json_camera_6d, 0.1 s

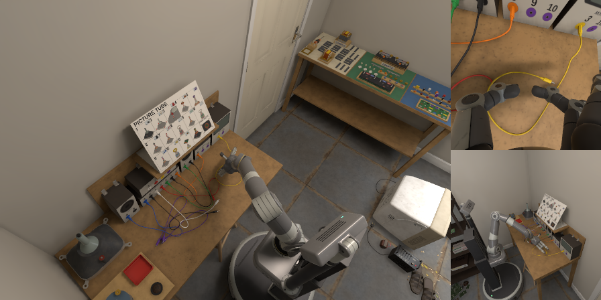R 0 101 1649, -33 12 93, 63 -71 32, 21, tips 0 -23 158, 30 125 157, 0 21 160, -30 119 162. Camera 1460, 7 -59 -81
{"arm": {"position": [0.000, 0.101, 1.649], "rotation": [-0.698, -0.698, -0.160, 0.633, -0.706, 0.318], "gripper": 0.021, "thumb": [0.000, -0.023, 0.158], "index": [0.030, 0.125, 0.157], "middle": [0.000, 0.021, 0.160], "ring": [-0.030, 0.119, 0.162]}}

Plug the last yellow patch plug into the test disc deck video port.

{"arm": {"position": [0.000, 0.100, 1.647], "rotation": [-0.694, -0.703, -0.156, 0.640, -0.701, 0.315], "gripper": 0.022, "thumb": [0.000, -0.024, 0.158], "index": [0.030, 0.125, 0.156], "middle": [0.000, 0.021, 0.160], "ring": [-0.030, 0.124, 0.156]}}
